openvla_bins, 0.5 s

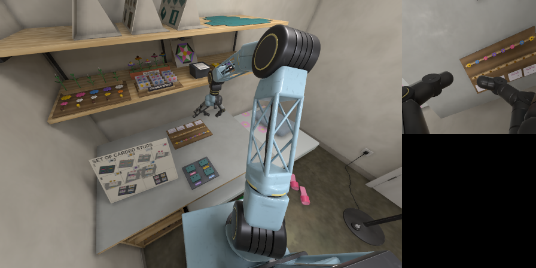R 76 -134 973, -4 69 72, -100 -2 -4, 39, tips 0 -39 165, 30 125 157, 0 23 160, -30 119 162. Base. Camera 1658, 0 -69 -72

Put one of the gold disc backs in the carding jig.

113 109 140 127 133 137 35 128 137 127 128 128 128 128 126 128 128 128 128 128 128 128
